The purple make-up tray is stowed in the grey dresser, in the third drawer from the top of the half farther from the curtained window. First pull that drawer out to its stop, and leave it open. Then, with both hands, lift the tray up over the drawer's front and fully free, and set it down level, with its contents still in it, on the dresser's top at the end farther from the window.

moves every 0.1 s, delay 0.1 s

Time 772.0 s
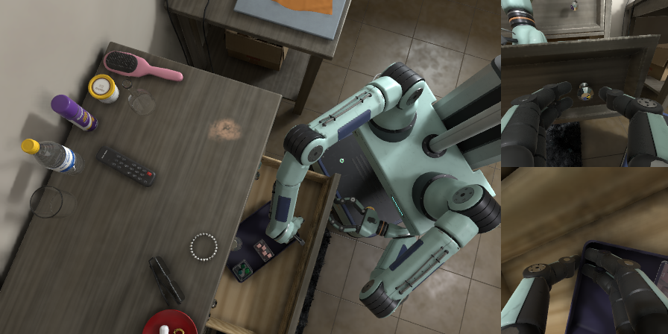C579 R543903262527596502434520428000t500485676i515508677m485505676e538771320 L586888279413521544545500589045t500536677i515468678m485467678e597809207

R503499511502491501500 L501471480499524500500
R502499511502491502500m500484492 L496462473494519503500t500499500e482428519
R502499512502491502500 L492455468489512506500e492427516
R502499514503492502500 L489452466484508510500e498428517
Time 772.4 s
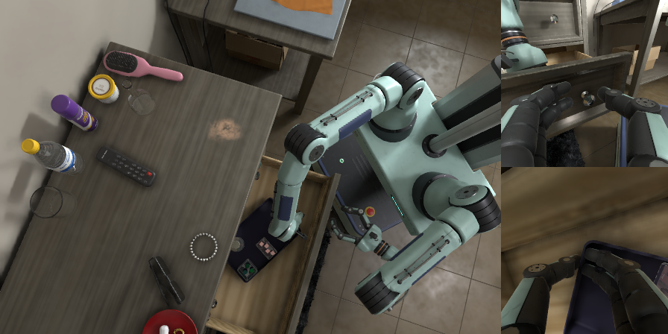C579 R544903267525597507442521421000t500485676i515508677m485504676e539768320 L586874270428522566569506573044t500534677i515468678m485468678e590780215

R503499516503492502500 L487454466479508512500
R503500516503492503500 L484457465477507514500
R502499517503492503500 L482459464477507514500e509442524
R501499517503492503500 L482462465477508514500e508450527
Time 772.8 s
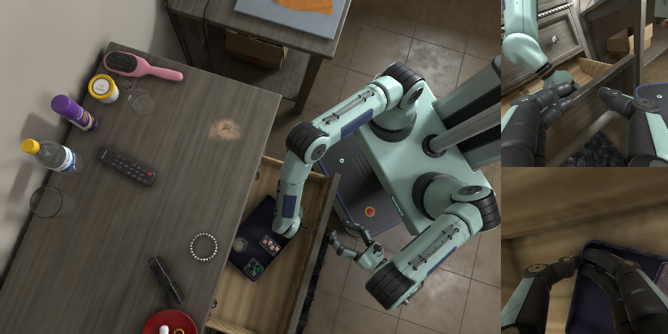C579 R545903273521597511450521416000t500485676i515508676m485504676e539765320 L581856255431530566572538558044t500534677i515468678m485468678e592752225

R501499517503492503500 L481466467477509514500e507459527
R501499516503492504500 L482474472478510514500e504471524
R500499516503492504500 L481481477478511513500e501481523
R499499517503492505500 L480487481478512513500e497488523
